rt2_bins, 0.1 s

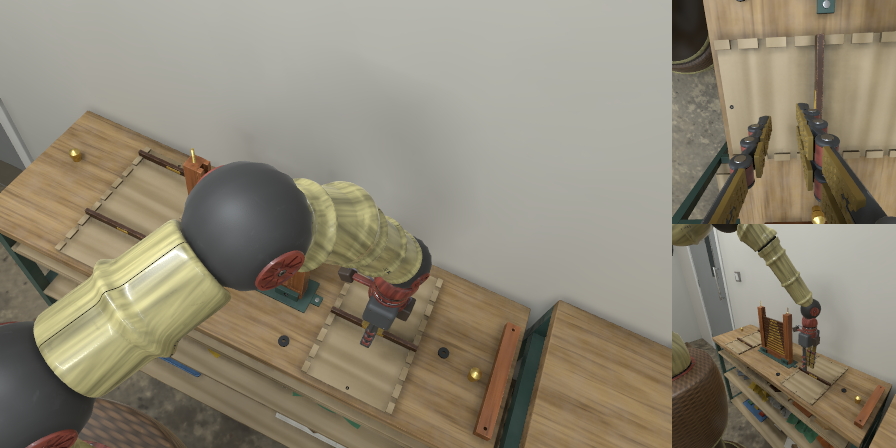R 523 -269 113, -1 1 -100, 100 1 -1, 27. Base. Camera 72 -278 1103, 54 15 -83, 42 -90 12

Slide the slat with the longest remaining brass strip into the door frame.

0 138 122 119 128 127 128 202 128 128 128
